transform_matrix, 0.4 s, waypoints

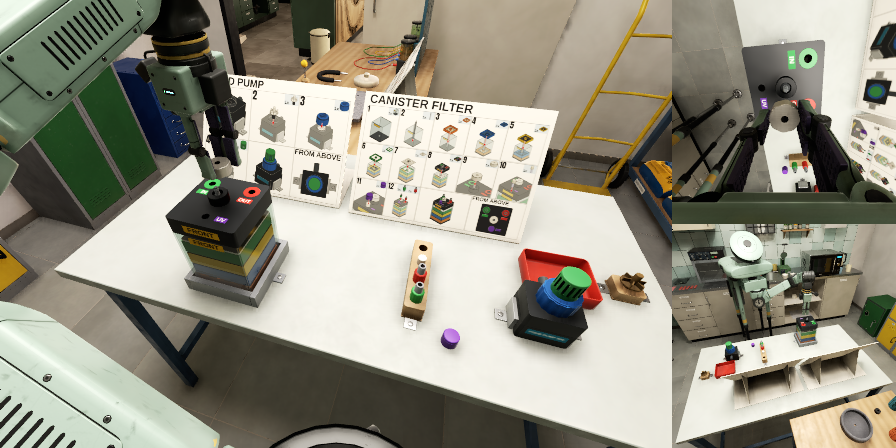R 668 187 287, -1 -1 -100, 92 -38 0, 35. Base. Head 0 44. Camera 239 0 558, 73 0 -69, 0 -100 0
matrix: 0.383 0.924 -0.006 0.668 0.924 -0.383 -0.007 0.187 -0.008 -0.003 -1.000 0.287; gripper: 0.035
base: 0.000 0.000 0.000
head: 0.000 0.759

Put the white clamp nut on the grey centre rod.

matrix: 0.301 0.954 0.003 0.678 0.954 -0.301 0.002 0.209 0.003 0.002 -1.000 0.260; gripper: 0.000
